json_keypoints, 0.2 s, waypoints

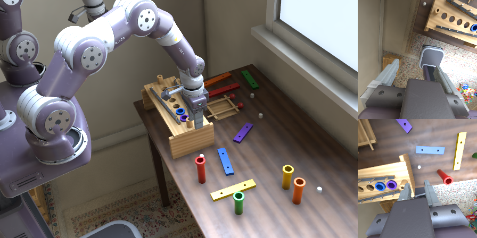R 483 -84 896, 0 1 -100, -12 -99 -1, 37. L 343 313 1064, 0 0 -100, 0 -100 0, 94. Base. Camera 36 -942 1743, 31 69 -65, 87 -48 -10
{"right": {"points": [482.8, -85.4, 1015.6, 486.2, -56.3, 895.9, 479.5, -112.7, 895.4]}, "left": {"points": [342.4, 313.2, 1183.8, 342.8, 255.9, 1063.9, 342.8, 369.9, 1063.6]}, "base": [0.0, 0.0, 0.000]}

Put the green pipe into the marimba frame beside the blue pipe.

{"right": {"points": [478.4, -142.5, 1008.4, 481.7, -114.2, 888.4, 474.6, -170.6, 888.4]}, "left": {"points": [342.9, 313.2, 1183.6, 343.1, 256.2, 1063.6, 343.1, 370.2, 1063.5]}}
